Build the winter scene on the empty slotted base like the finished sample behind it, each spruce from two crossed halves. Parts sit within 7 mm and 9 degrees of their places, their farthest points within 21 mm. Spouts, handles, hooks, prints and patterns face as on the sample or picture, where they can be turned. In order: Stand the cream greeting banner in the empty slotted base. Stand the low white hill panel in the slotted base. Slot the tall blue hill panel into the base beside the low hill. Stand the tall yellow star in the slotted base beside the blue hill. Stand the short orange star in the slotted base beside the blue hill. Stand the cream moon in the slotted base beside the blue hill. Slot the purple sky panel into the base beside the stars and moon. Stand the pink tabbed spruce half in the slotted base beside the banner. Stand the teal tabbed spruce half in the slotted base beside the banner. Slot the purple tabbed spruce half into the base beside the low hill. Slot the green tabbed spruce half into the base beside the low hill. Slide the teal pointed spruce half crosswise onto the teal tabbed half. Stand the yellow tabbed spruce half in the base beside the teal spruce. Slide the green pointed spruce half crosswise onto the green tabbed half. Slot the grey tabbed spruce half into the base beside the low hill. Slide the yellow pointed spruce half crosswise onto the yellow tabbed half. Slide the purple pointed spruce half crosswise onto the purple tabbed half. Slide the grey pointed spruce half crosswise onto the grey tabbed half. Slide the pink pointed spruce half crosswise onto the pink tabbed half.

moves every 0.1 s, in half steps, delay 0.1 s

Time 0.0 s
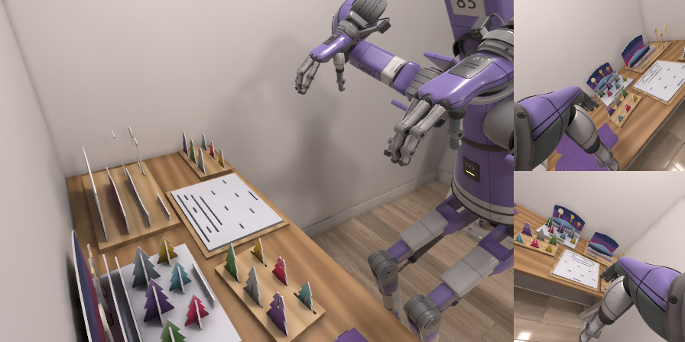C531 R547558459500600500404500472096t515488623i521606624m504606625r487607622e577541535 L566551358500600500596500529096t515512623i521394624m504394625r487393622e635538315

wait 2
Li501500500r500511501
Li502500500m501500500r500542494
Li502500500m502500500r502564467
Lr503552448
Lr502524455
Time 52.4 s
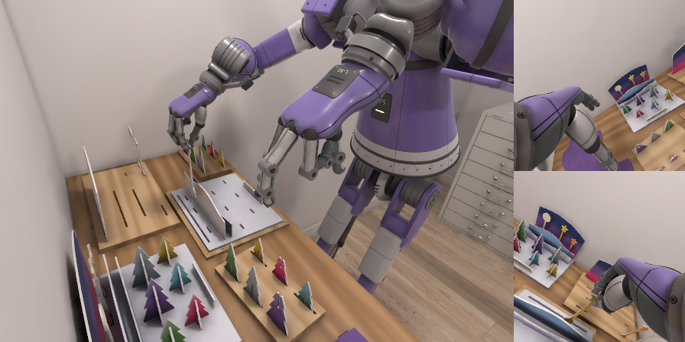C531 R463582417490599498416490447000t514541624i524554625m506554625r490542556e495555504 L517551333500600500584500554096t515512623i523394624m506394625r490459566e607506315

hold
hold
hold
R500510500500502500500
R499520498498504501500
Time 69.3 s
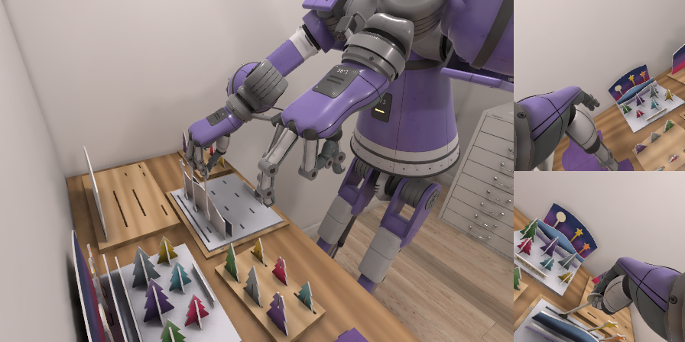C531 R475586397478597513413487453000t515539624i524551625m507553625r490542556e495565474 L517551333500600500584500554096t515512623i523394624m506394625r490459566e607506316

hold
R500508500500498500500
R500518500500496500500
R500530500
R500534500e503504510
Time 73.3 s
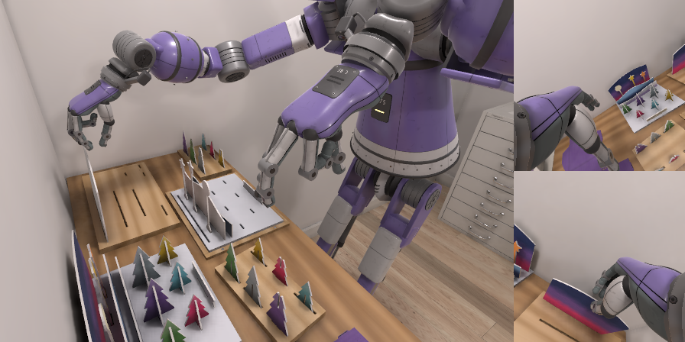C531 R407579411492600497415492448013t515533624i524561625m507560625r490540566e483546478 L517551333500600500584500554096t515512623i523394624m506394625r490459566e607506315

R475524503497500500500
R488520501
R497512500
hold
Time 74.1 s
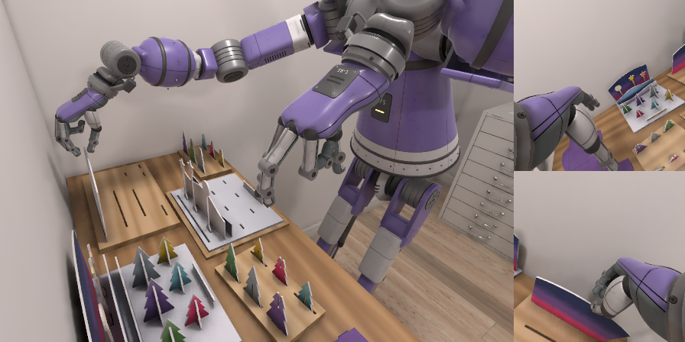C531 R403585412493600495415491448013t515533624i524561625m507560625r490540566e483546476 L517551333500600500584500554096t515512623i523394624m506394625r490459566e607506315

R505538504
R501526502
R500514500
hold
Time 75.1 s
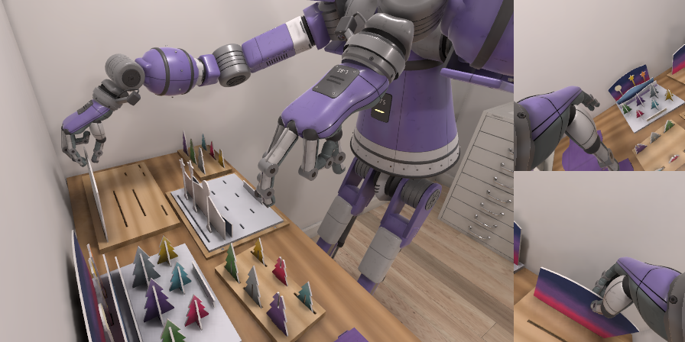C531 R403591413493600496415491448007t515535624i524557626m506557625r490540566e484549476 L517551333500600500584500554096t515512623i523394624m506394625r490459566e607506315

R500502500t500504500i500495500m500495500
Ri500495500m500495500
R500500500t500501500i500499500m500499500
R500496500t500505498i499498498m500499498r500500499
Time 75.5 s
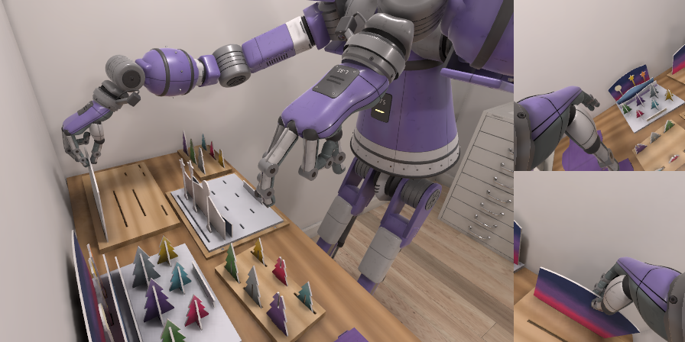C531 R403591413493600496415491448001t515537625i524553626m506553626r490540566e484549476 L517551333500600500584500554096t515512623i523394624m506394625r490459566e607506315

R500488500t501510496i499496497m500497497r500500497
R500476500t501512496i499495498m500495497
R502466499t501510496r500500497
R510466500r500500497
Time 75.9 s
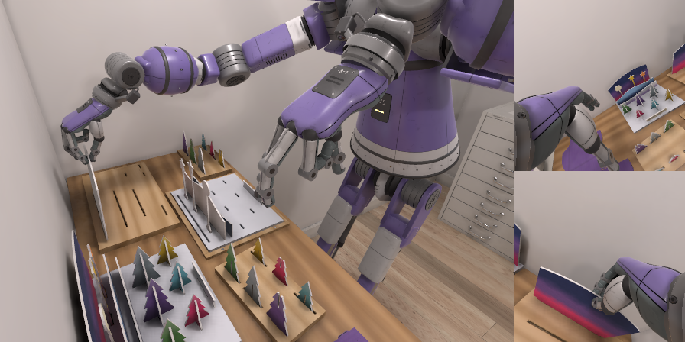C531 R403588413493600496415491448000t515539624i524553625m507553625r490540563e484548476 L517551333500600500584500554096t515512623i523394624m506394625r490459566e607506315

R522466499t501509497
R536468498r500500497
R548472497
R562476497t501510497r500501497e508504541
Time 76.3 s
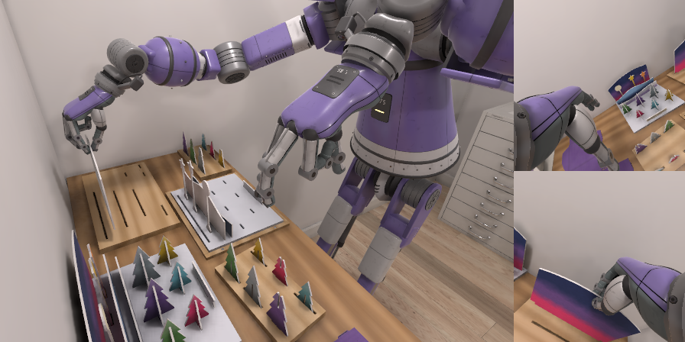C531 R409581412493600496415491448000t515539624i524552625m507553625r490540560e484548482 L517551333500600500584500554096t515512623i523394624m506394625r490459566e607506315

R573478498
R582482497500498500500
R589486496r500501499
R591490495
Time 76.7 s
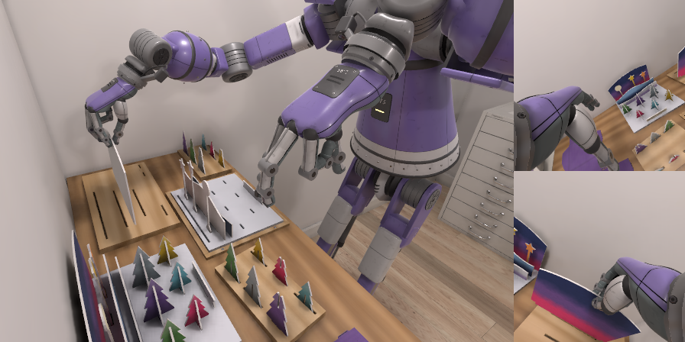C531 R424577412492600495416490447000t515539624i524553625m507553625r490541557e487550491 L517551333500600500584500554096t515512623i523394624m506394625r490459566e607506315

R591494495
R588500495r500501499
R585504494499500498500
R581508495
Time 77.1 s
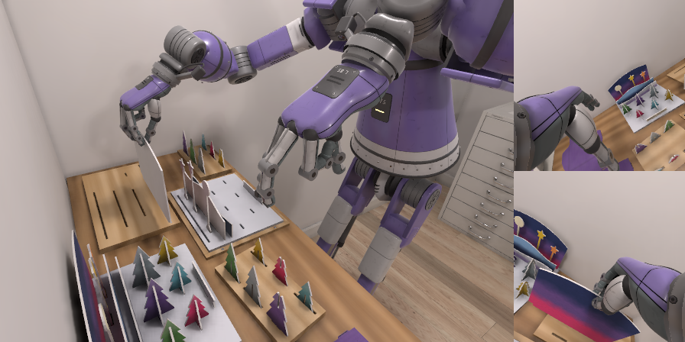C531 R443576411492600495416490447000t515539624i524553625m507553625r490542556e490553496 L517551333500600500584500554096t515512623i523394624m506394625r490459566e607506315

R572512497
R565516497
R552520496
R536526498
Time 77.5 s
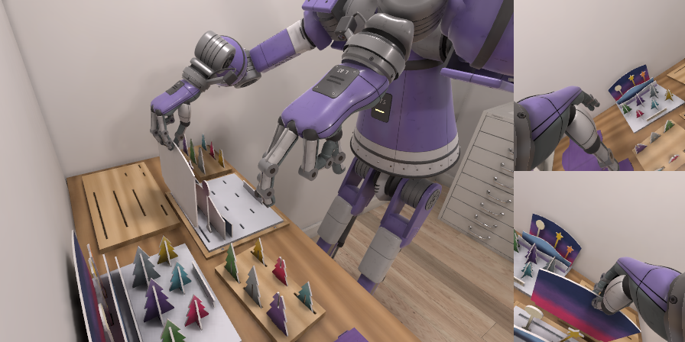C531 R458578410492600495415490448000t515539624i524553625m507553625r490543556e493557497 L517551333500600500584500554096t515512623i523394624m506394625r490459566e607506315

R523526498
R510522500
R504516499500498500500
R500508500
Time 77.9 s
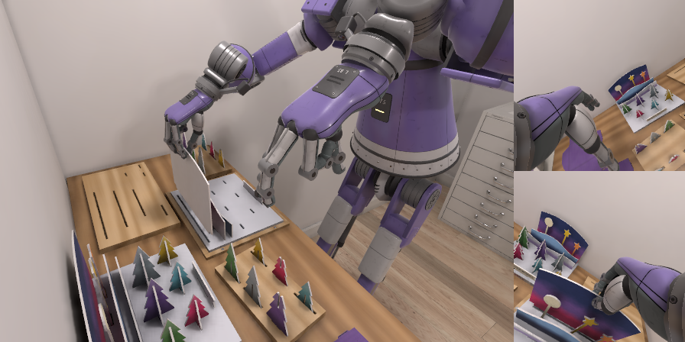C531 R462584410492600495416491447000t515539624i524553625m507553625r490543556e495559498 L517551333500600500584500554096t515512623i523394624m506394625r490459566e607506315

hold
hold
R498502501499502498500
R498504501496502498500
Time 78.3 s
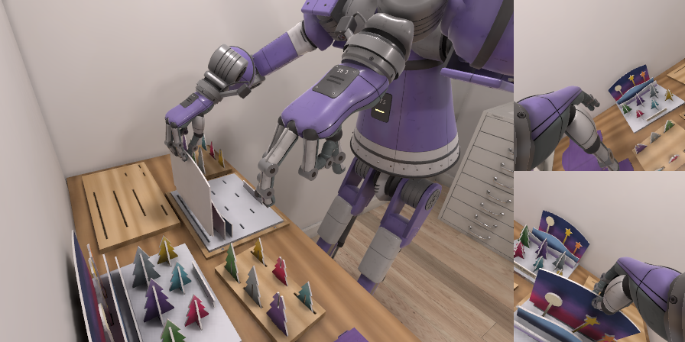C531 R462584410492600495416490447000t515539624i524553625m507553625r490543556e495559498 L517551333500600500584500554096t515512623i523394624m506394625r490459566e607506315

R498508504496502498500
R498508504496502498500e501496512
R498506504496502498500
R498504501496500498500
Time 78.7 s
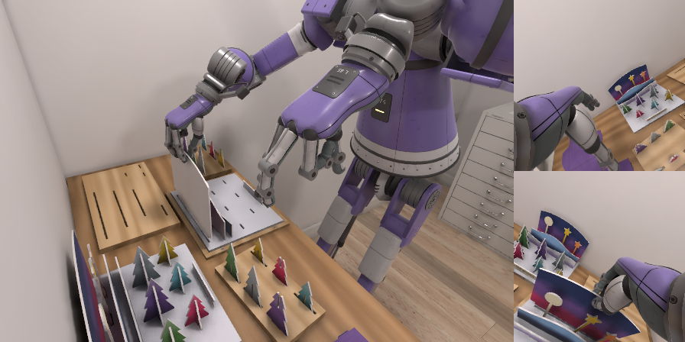C531 R462586411493599492415490449000t515539624i524553625m507553625r490543556e496559500 L517551333500600500584500554096t515512623i523394624m506394625r490459566e607506315

hold
hold
hold
R500502500
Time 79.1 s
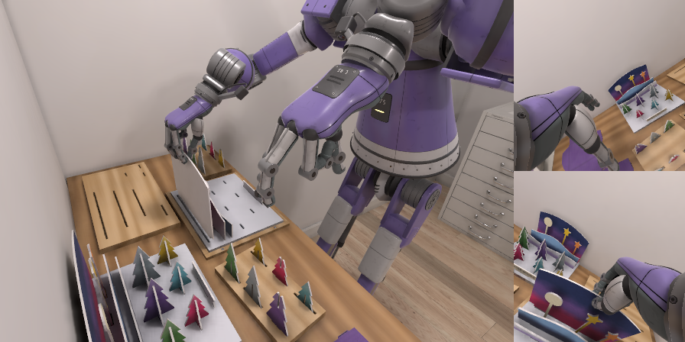C531 R462586411494599491415490449000t515539624i524553625m507553625r490543556e496559501 L517551333500600500584500554096t515512623i523394624m506394625r490459566e607506315

R500504500
R500508500
R500510500
R498510501
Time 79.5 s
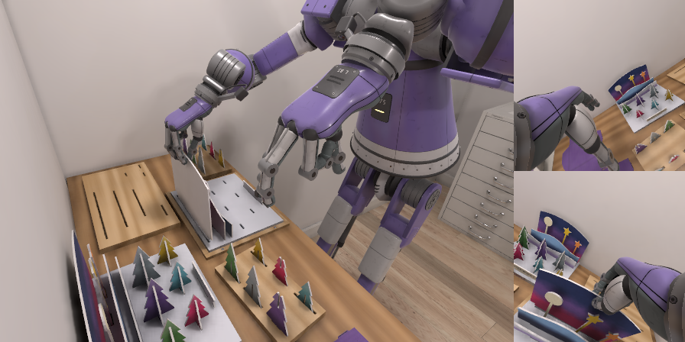C531 R461587411494599491415490449000t515539624i524553625m507553625r490543556e496559501 L517551333500600500584500554096t515512623i523394624m506394625r490459566e607506315

R498510504
R496512505500500497500
R495512506t502510497i498495498r500501500
hold
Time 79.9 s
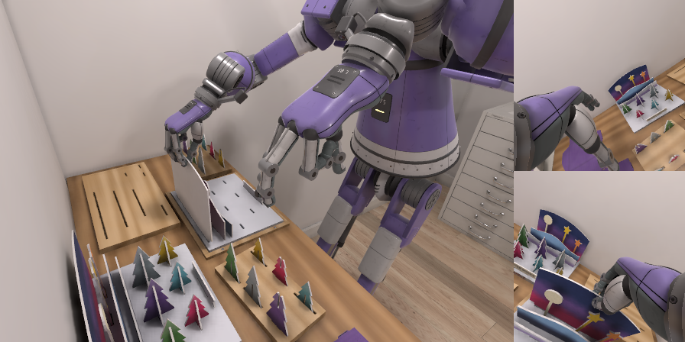C531 R461589411495599491415491449000t515539624i524553625m507553625r490543556e497559502 L517551333500600500584500554096t515512623i523394624m506394625r490459566e607506315

hold
hold
R502502499t501505498i500497499m500498499
R504498495t500499500i501500500m500499500
R511498484505500504500i500501500m500501500
